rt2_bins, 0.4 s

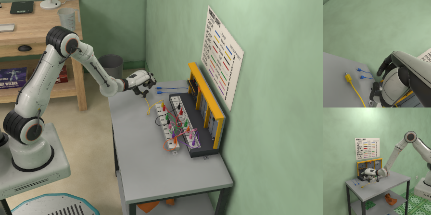R 731 263 877, 62 -9 -78, 74 40 55, 10, tips 24 44 154, 25 89 157, 9 61 105, -14 57 94, -30 56 84. Base. Camera 66 -1074 2033, 37 66 -65, 89 -45 4

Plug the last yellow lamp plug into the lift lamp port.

0 126 139 130 177 148 145 236 128 128 128 128 128 128 128 128 128 128 128 128 128 128 128 128 128 128
